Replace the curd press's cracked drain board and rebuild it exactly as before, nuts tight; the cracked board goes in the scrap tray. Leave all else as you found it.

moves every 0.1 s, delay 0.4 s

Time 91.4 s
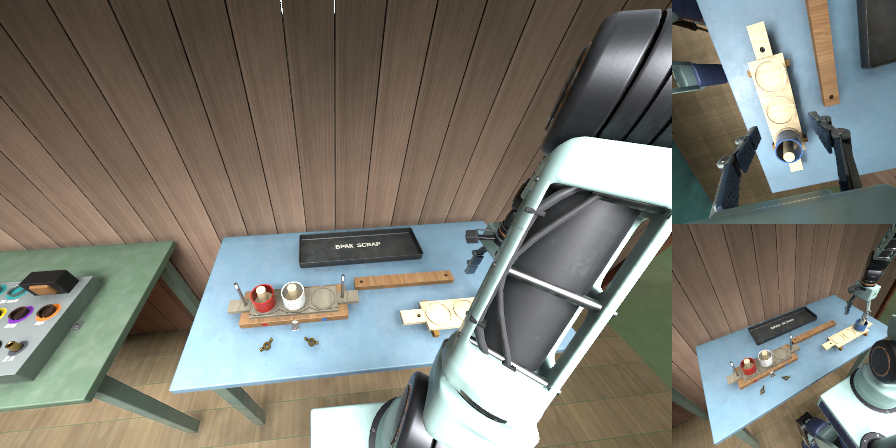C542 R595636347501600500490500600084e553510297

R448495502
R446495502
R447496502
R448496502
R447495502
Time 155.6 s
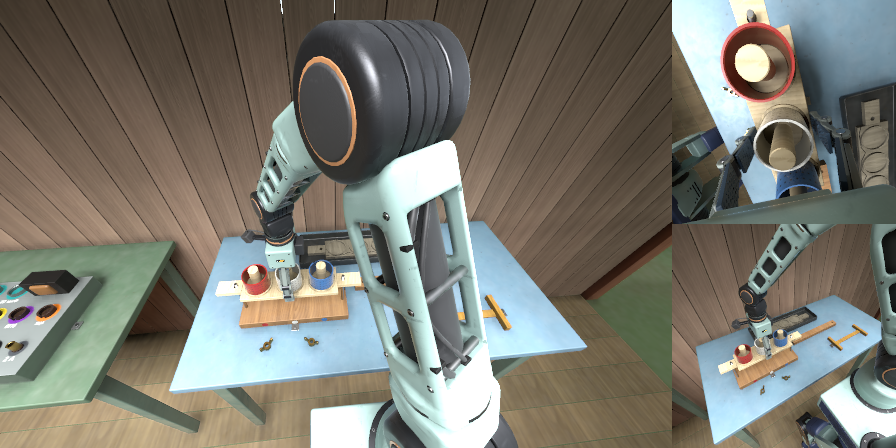C542 R468642350499600502490498599085e508512299

R500525500500500500500
R500520500
R500515500
R500509499
R500504499
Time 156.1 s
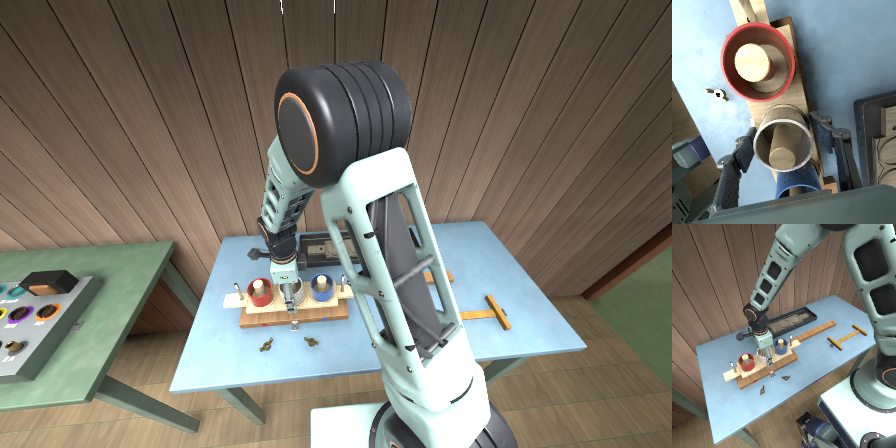C542 R468660350499600502490498599085e501520309

R500502500
hold
hold
R500499500500500500500
hold
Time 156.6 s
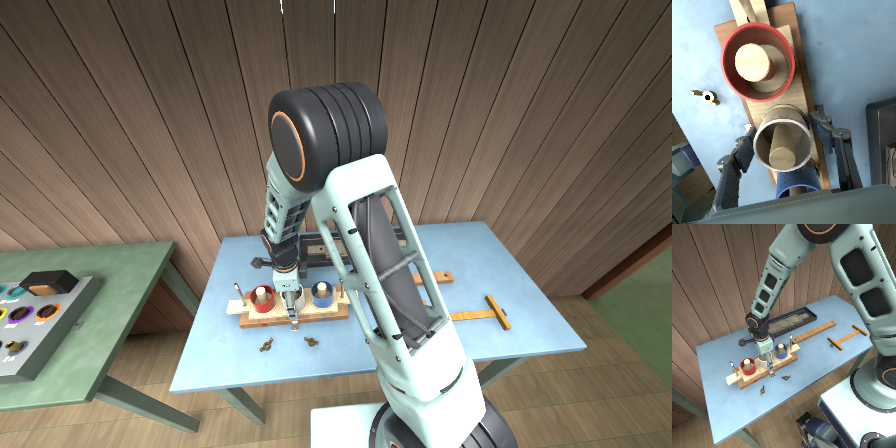C542 R468665350499600502490498599085e499523312

hold
hold
R500500500500500500518
hold
hold
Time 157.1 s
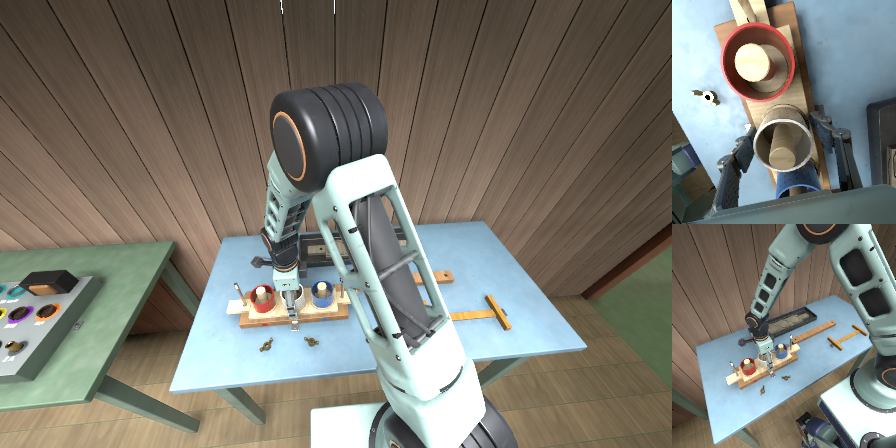C542 R468665350500600501490499600085e499523312

hold
hold
R500498500501500500500
R500496500
R500486500501500500500
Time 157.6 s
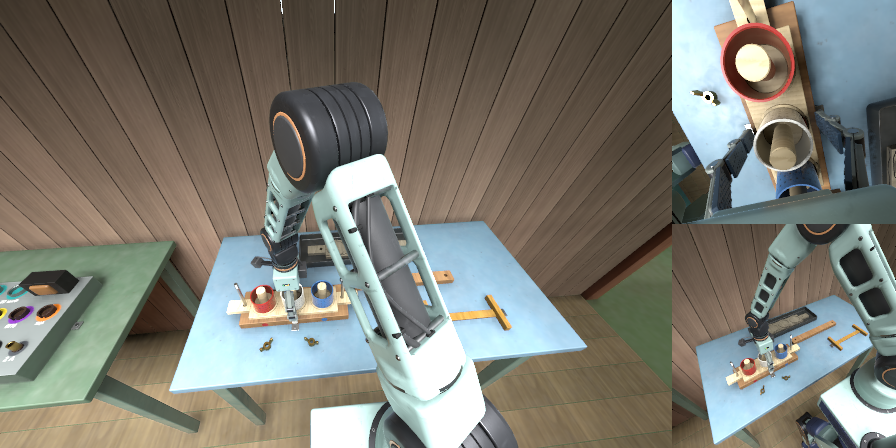C542 R468665350500600501490499600103e499523312

R501475500
R500466499
R500464500
R506462502
R515463504500500500460
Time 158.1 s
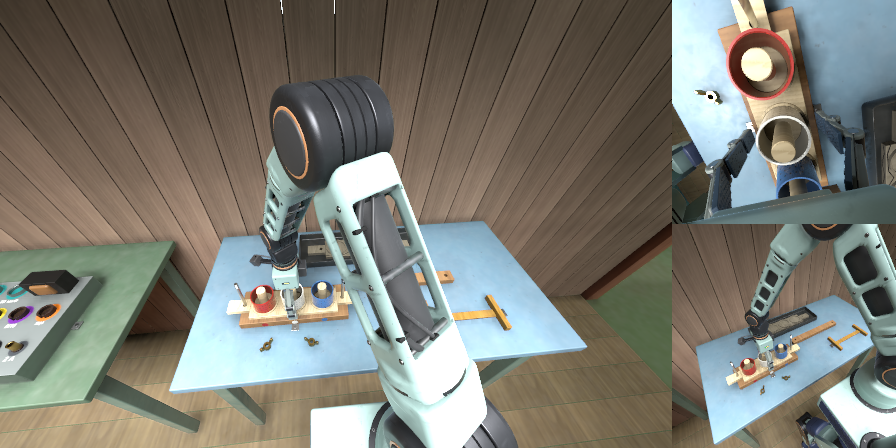C542 R468661350499600502490498599103e500521310

R528467508499500500460
R540474511499500500460
R548478514500500500466
R550479514
R552482515
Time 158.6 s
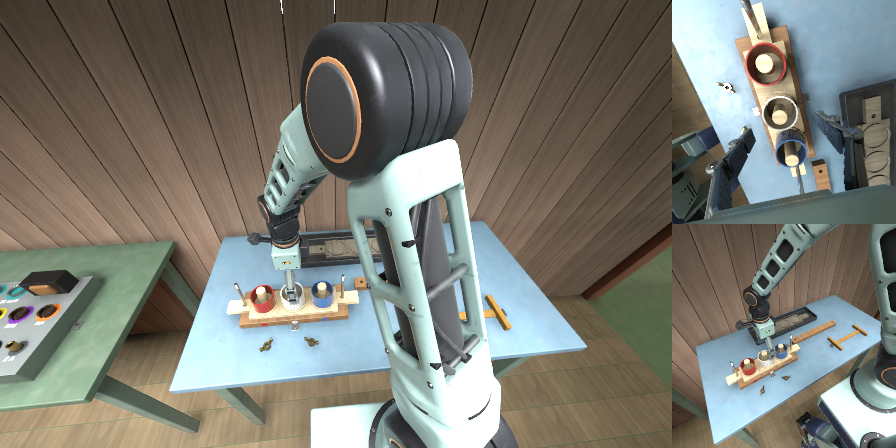C542 R472641351499600503490497599098e509512299

R554488515499500499500
R552499514
R551510514
R551520514
R550526514499500499500
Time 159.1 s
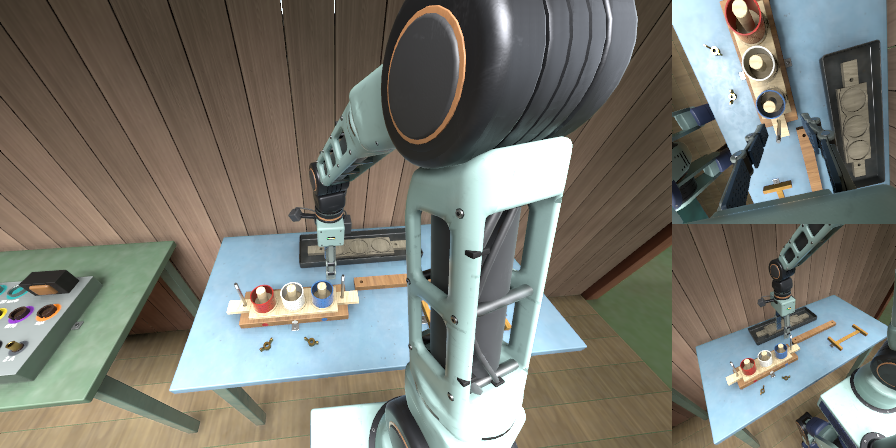C542 R502630360499600502490498599059e524506293

R548528514
R547528514e510514527
R548528512500500499500e513515527
R546528513
R541529511
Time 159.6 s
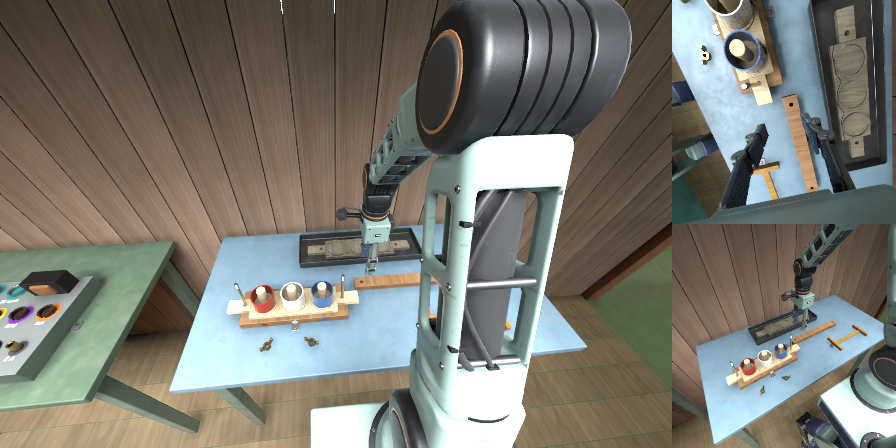C542 R528640368499600501490499599059e531510303

R531529509500501499500
R518522505
R507514502
R501506500
hold
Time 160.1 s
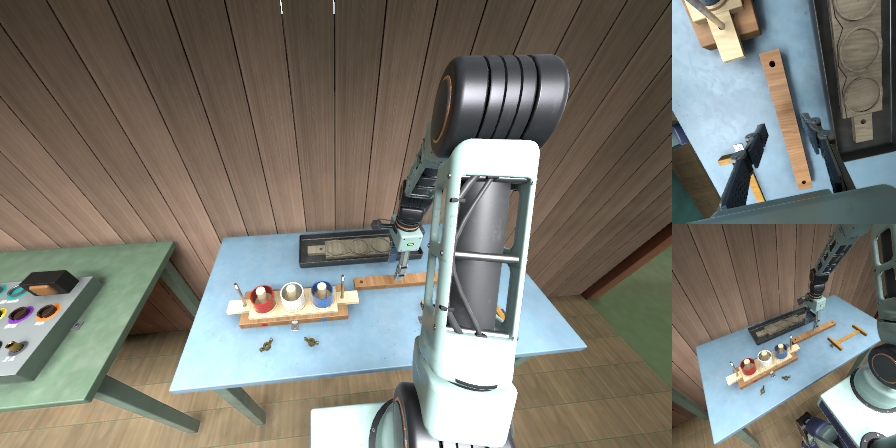C542 R551656374500600500490500600059e540520318

hold
R500500500
hold
R500502500
R500504500
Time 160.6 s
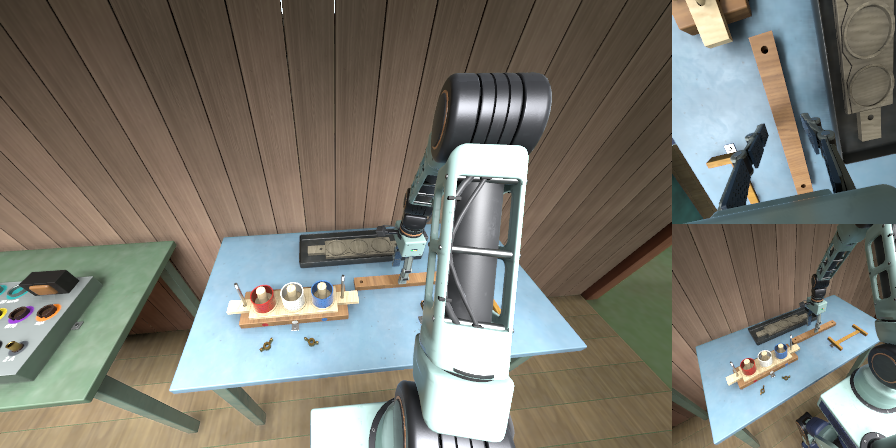C542 R553659375500600500491500600059e541522320

R500510500
R500518500
R500522500
R500521500
R500515501
R500509500
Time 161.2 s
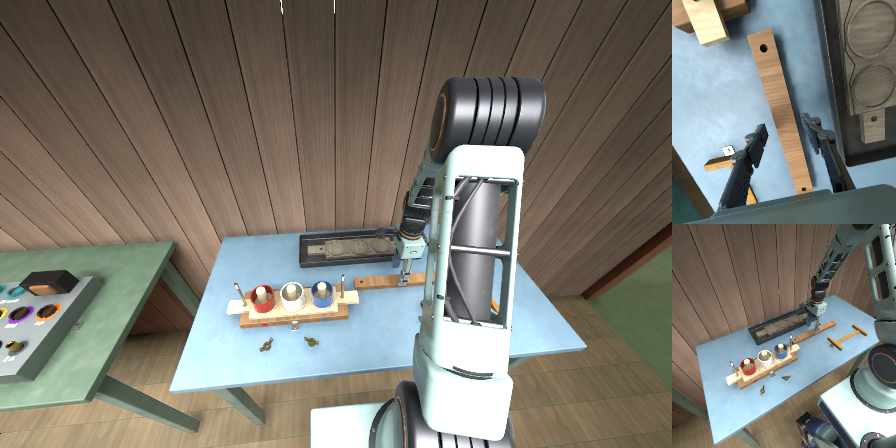C542 R553663375500600500491500600059e541523322

hold
R499501500
R499500500500500500460
R500500500500500500460
R500500500500500500460
